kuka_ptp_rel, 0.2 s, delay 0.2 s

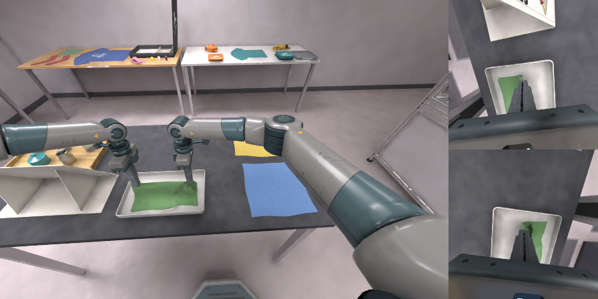R joints 77 -2 -94 72 -91 85 -16, 554 128 61, -19 0 -98, -98 -1 19, 2. L joints 90 52 -114 97 -85 74 -47, 553 360 61, -19 -1 -98, 98 1 -19, 2. Torso joints 800. Base. Camera 138 -1 676, 70 -4 -71, -5 -100 0

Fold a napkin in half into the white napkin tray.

R: PTP_REL {A1 -0.71, A2 -1.05, A3 0.08, A4 -4.25, A5 0.65, A6 0.19, A7 -3.25}
R: GRIP(3.0)
L: PTP_REL {A1 -1.24, A2 -1.60, A3 0.26, A4 -3.54, A5 1.16, A6 0.36, A7 -2.07}
L: GRIP(3.1)
